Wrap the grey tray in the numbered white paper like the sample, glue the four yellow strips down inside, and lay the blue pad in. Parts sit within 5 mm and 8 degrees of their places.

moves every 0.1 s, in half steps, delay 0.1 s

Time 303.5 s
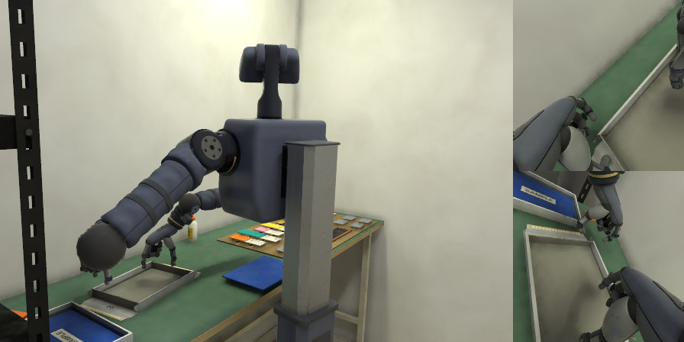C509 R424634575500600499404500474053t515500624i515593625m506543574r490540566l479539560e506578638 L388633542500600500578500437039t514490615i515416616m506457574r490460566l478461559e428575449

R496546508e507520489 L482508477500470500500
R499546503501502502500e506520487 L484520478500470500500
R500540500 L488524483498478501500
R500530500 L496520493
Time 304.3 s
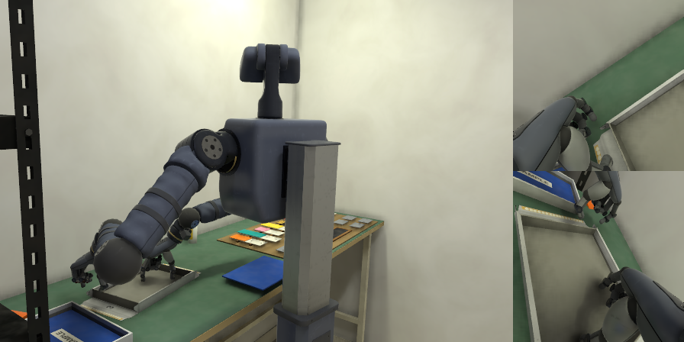C509 R423644575499600500403499476054t514499624i515593625m506543574r490540566l479539560e507582634 L384638537500600500589500455040t515491615i515416616m506457574r490460566l478461559e434582451

hold
L498508501
R503514503500500500500i500500501 L498520501
L501524502
Rt501503500 L501520502
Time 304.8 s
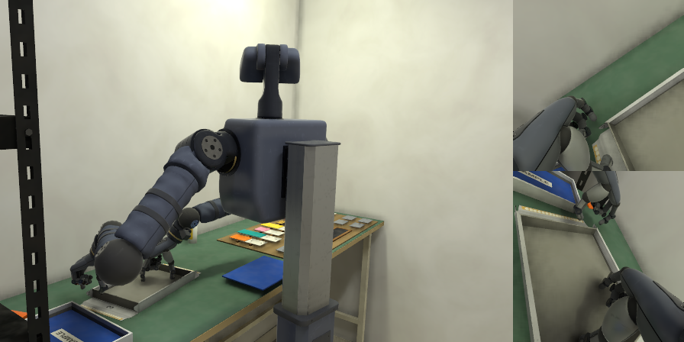C509 R423644575499600500403499475054t515499624i515593626m506543574r490540566l479539560e507582634 L384641537500600500589500455040t515491615i515416616m506456574r490460566l478461559e435583451

Rt501502500 L507512496
Rt501507501i501494501m500500498r500500499l500500499 L521504489
Rt501514501i501488500m500500497r500500497l501500497 L526500489e513490483
Rt501516501i501486500m500500497 L521502495
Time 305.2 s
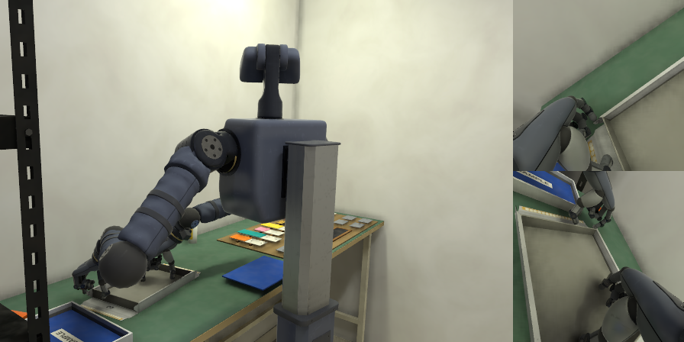C509 R423644575499600499403499475054t515499624i515593626m506543574r490540566l479539560e507582635 L387643536500600500589500455040t515491615i515416616m506456574r490460566l478461559e437583450

Rt501516501m500500497r500500497l501501497 L515502501
Rt501512500i500491500m500500497r500500497 L514502504
Rt501506500i500497500m500500497r500500497l500500498 L513500494
Rt501502500i500501500m500500497r500500497l500500498 L513498477
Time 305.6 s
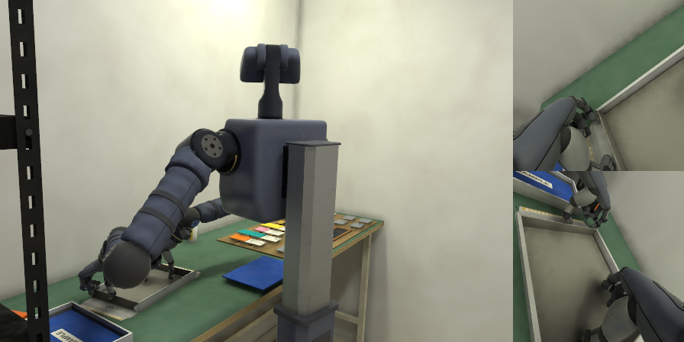C509 R423644575499600499403499475044t514505625i515585626m506544570r490540562l479540556e507582635 L391643536500600500589500455040t515491615i515416616m506456574r490460566l478461559e439583449

Rt501499500i500504500m500500497r500501498l500500498 L526500459
Rt501498500i500505500m500501499l500501499 L548500448
Rt501497500i500506500m500500501r500501501l500500501 L564502447
Ri500507500m500500503l500500502 L570502451
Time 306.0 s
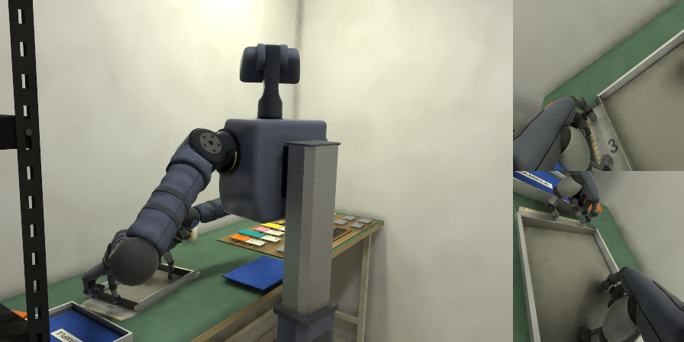C509 R423644575499600499403499475043t514506625i515584626m506544566r490541559l479540553e507582635 L398643527500600500589500455040t515491615i515416616m506456574r490460566l478461559e446578442

Rt501496500m500500503r500500503l500499502 L563500462e564470470
Ri500504500m500500503l501499502 L551500476e550476479
Rr500500502l501500502 L537502492e535492492
Rt501496500m500500502r500500502 L527504506e523506501
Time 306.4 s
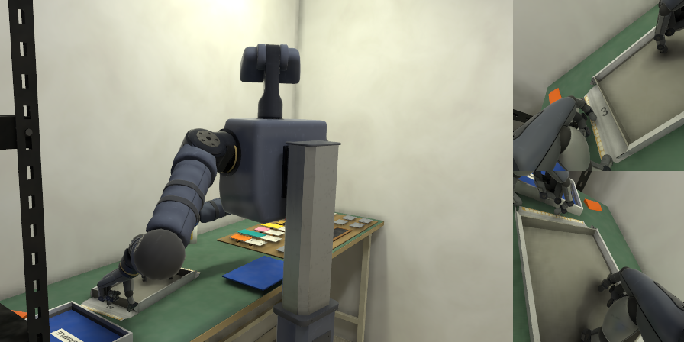C509 R423644575499600499403499475045t515506625i515589626m506544570r490541562l479539556e507582634 L411642519500600500589500455040t515491615i515416616m506456574r490460566l478461559e460571434

Rl500500501 L514504516e507518508
Ri500502499m500500502l500500501 L498502524e490522514
Rt501495500r500500501 L486500522
Rl500500501 L484500514
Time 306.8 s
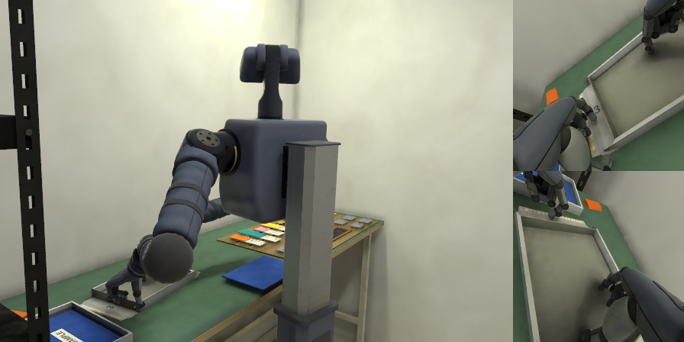C509 R423644575499600500403499475047t515506625i515591626m506544572r490541564l479540558e507582634 L415643522500600500589500455040t515491615i515416616m506456574r490460566l478461559e461575437

Rt500494500i499502500m500500502r500500502l500500502 L484500510
L487500511
Rt501493499i500502500m500500501 L490500514
Rt501492499 L492500515
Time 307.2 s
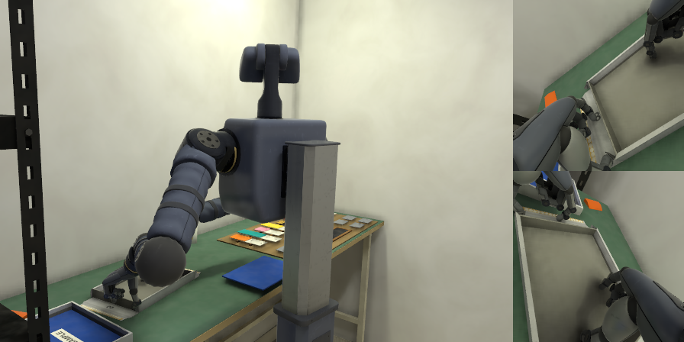C509 R423644575500600500403500475048t514505625i515593625m506544574r490541566l479540559e507582634 L412643524500600500589500455040t515491615i515416616m506456574r490460566l478461559e458577438

Rt501491499 L485498507501502502500
Rt501491499 L477498493503506501500
Ri500499500 L470500485503512503500
Ri500499500 L465502484504520505500
